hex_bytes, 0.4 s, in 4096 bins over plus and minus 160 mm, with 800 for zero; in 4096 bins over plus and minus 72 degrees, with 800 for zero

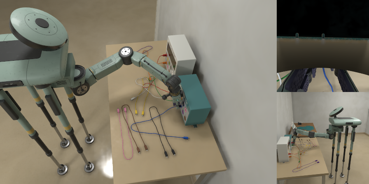R 264 1114 812, 23 97 4, 15 0 -99, 21. Base. Camera 1175, 0 77 64, 100 0 0

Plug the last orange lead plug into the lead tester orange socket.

7CC81A6B97F7800829B75800800800
